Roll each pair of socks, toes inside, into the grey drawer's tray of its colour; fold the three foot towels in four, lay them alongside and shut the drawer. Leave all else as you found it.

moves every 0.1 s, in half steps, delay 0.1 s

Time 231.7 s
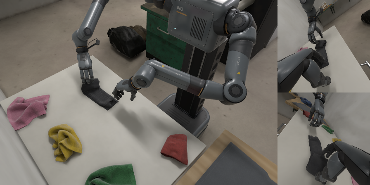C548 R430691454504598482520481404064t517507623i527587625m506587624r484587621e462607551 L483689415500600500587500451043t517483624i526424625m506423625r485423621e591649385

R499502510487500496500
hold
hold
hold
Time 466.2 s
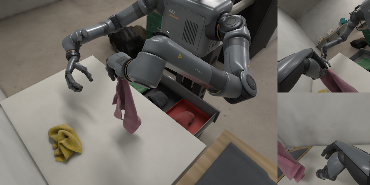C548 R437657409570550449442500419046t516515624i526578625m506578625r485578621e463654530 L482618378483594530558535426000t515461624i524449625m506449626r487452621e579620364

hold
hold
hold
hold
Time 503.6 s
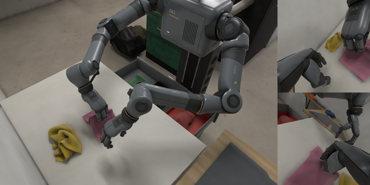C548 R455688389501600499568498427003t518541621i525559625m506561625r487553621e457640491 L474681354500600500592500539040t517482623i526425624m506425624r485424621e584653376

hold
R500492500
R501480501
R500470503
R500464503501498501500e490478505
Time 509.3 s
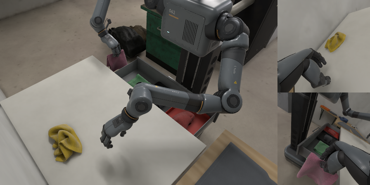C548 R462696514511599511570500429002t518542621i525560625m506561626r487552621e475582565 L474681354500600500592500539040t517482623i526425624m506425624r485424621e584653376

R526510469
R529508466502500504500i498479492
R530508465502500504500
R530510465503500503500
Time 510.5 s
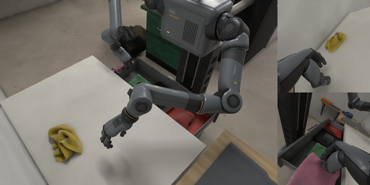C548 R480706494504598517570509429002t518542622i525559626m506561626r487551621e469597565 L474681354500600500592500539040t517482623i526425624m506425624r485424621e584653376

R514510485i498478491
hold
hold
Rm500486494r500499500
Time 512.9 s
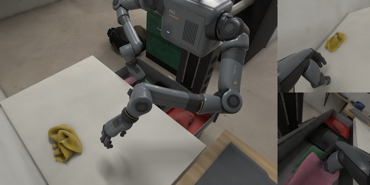C548 R497721475489597523568524431002t517541622i524558626m506560626r487550621e472640563 L474681354500600500592500539040t517482623i526425624m506425624r485424621e584653376

hold
hold
R501502499499500501500
R503506497499500504500
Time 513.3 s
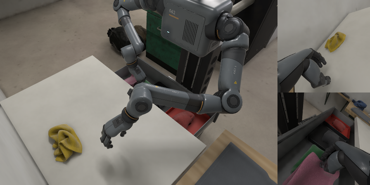C548 R497723475487597522568525431002t517541622i524558626m506560626r487550621e472642563 L474681354500600500592500539040t517482623i526425624m506425624r485424621e584653376

R506506497499498507500
R506504497
R504502496t502521491i499483493m500489495r500501500
R503500497499500499500t500506498i499493497m500494497r500506500
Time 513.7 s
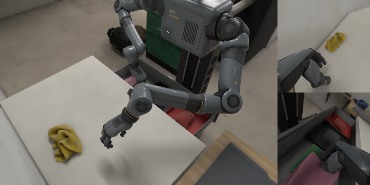C548 R498724475484596521568527431002t517541622i524558626m506560626r487550621e473644562 L474681354500600500592500539040t517482623i526425624m506425624r485424621e584653376

R503498497497500497500t499492501i500503499m500502498r499511500
R503498497497500497500t499494501i500500499m500498498r499507500
R503496497496500496500t499489501i501505499m500503498r499509500
R503496497496500496500t500493501i500503500m500500499r500503500
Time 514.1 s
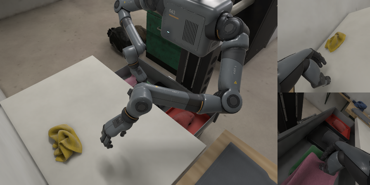C548 R498723474485597519568524431010t517534623i525560625m506561625r486559621e473644562 L474681354500600500592500539040t517482623i526425624m506425624r485424621e584653376

R504496496494500495500t500489500i501508500m500507499r499508500
R505494494493500493500t500497500i500502500m500502500r500502500
R505492494493500493500t500495500i501506500m500507501r499507500
R507490493493500493500t501500500i500502500m500502501r500503500
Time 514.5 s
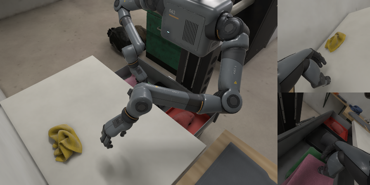C548 R499722472490598515569518430024t516526624i525566625m506566624r486565621e473642563 L474681354500600500592500539040t517482623i526425624m506425624r485424621e584653376

R508490491493500493500t500494500i501507500m500508500r499508500
R508490491491500492500t500499500i500501500m500502500r500502500
R508486488494500492500t500494500i501506500m500506500r499506500
R508482486496500493500t500499500i500501500m500501500r500501500
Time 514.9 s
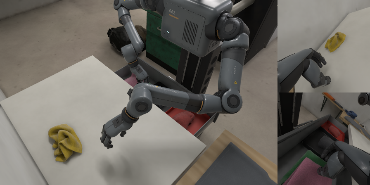C548 R501720470495599509570510429032t517522624i526571625m506571625r485571621e473640564 L474681354500600500592500539040t517482623i526425624m506425624r485424621e584653376

R508478480497502492500t500494500i501507500m500506500r499506500
R508474477498502490500t500499500i500501500m500501500r500501500
R508472477498500490500t500494500i501506500m500506500r499506500
R508474480500500492500t500495500m500505500
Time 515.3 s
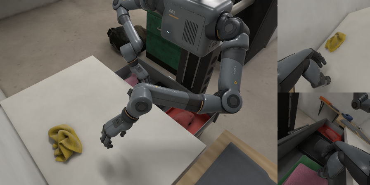C548 R503715466502600507570504429040t517519624i526575625m506575625r485576621e471640562 L474681354500600500592500539040t517482623i526425624m506425624r485424621e584653376

R505478483500500492500
R502482486i500502500r500502500
R500490492500500497500
hold
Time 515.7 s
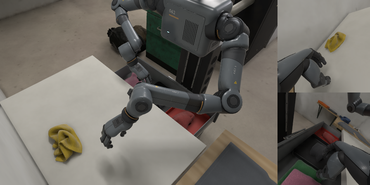C548 R504711462506600507570500429050t517514624i527579625m506580625r484580621e470641560 L474681354500600500592500539040t517482623i526425624m506425624r485424621e584653376

hold
R501492496501500499500
R501484490503500497500
R498476482504500496500
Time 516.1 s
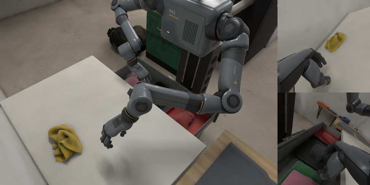C548 R505709462508599507570500429050t517514624i527580625m506580625r484580621e469641559 L474681354500600500592500539040t517482623i526425624m506425624r485424621e584653376

R495472476504500496500
R491468472503500497500
R486468474m500499500
R476466472500502500500
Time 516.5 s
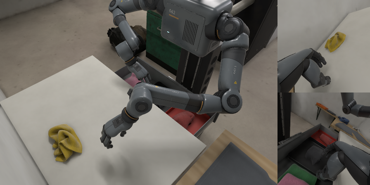C548 R503703457510599510570500429050t517514624i527580625m506580625r484580621e466642555 L474681354500600500592500539040t517482623i526425624m506425624r485424621e584653376

R465464473499502501500t500501500r500499500
R452462472497504503500i500499500m500499500
R440462471495508506500t500502500i500498500m500498500r500497500
R434466468495510506500t500507499i500496499m500498499r500498500
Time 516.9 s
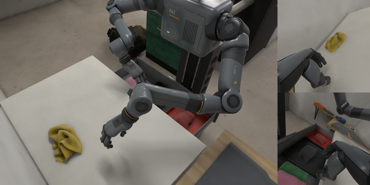C548 R495695451509599508568500427049t517514624i526579625m506579625r485579621e463640551 L474681354500600500592500539040t517482623i526425624m506425624r485424621e584653376

R434472465496510507500t500502500i500498500m500498500r500498500
R435478461497512506500t500505500i500497500m500498500r500498500
R436484460497516503500t501511498i499493499m500496499r500498500
R433486457497520503500t500502500i500499500m500499500r500498500
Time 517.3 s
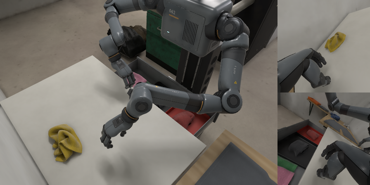C548 R480689443506600505562500421041t517519624i526576625m506577625r485577621e460638548 L474681354500600500592500539040t517482623i526425624m506425624r485424621e584653376

R432488456497522506500t501507499i500496500m500497500r500498500
R431488454497526506500t500495501i500502501m500499501r500498500
R430490451497530506500t500497500i500499500m500498500r500497500
R430490449497530506500r500498500
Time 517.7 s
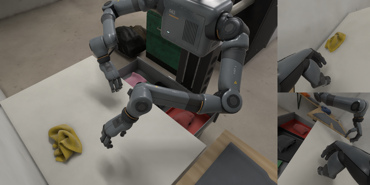C548 R465686433503600502546500411034t517523623i526573625m506574625r485575621e458639542 L474681354500600500592500539040t517482623i526425624m506425624r485424621e584653376

R433492448499532504500t499500500i500498500m500498500r500498500
R436494448499532504500t500505500i500497500
R439496448499532504500t500501500i500499500m500498500r500498500
R444496448499532504500t500504500i500498500r500498500
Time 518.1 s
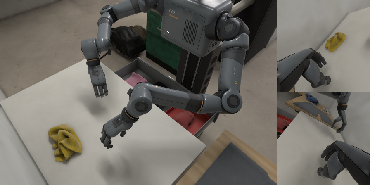C548 R451684421501600501524500403032t517523623i526571625m506572625r485572621e456641534 L474681354500600500592500539040t517482623i526425624m506425624r485424621e584653376

R450498448499530501500t501512498i499493499m500496499r500497500
R454500446499528501500t500501500i500499500m500499500
R456502442500530503500t501508498i500495499m500496499r500497500
R457504441500530503500t499496501i500500501m500499500
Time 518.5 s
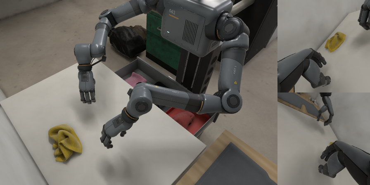C548 R440684410501600500502500400023t517529623i525567624m506570624r485569621e455643523 L474681354500600500592500539040t517482623i526425624m506425624r485424621e584653376

R457504441499532501500t500501500i500499500r500497500
R458504442499532501500t501509498i500495499m500498500
R460504443499530501500t500501501i500498500m500496501r500497500
R464504447500528503500
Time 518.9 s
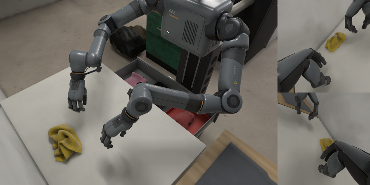C548 R430685397501600500478500402016t518533622i525564624m506567624r486566621e456645510 L474681354500600500592500539040t517482623i526425624m506425624r485424621e584653376

R469504454500526503500t500501500i500499500m500499500r500497500
R475504463499520501500t501514496i499491498m500496498
R482504472499516501500t500503499i500498499m500498499r500499500
R491502486t500507498i500496499m500496499
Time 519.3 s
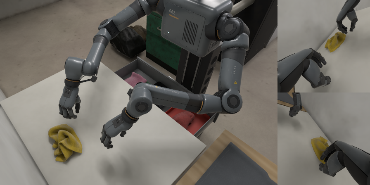C548 R424685388501600500462500408007t518538621i525559623m506564624r486563621e458645498 L474681354500600500592500539040t517482623i526425624m506425624r485424621e584653376

R498500496t499491502i500505501m500500501
Rt499492502m500501501
hold
R500502497i500501501
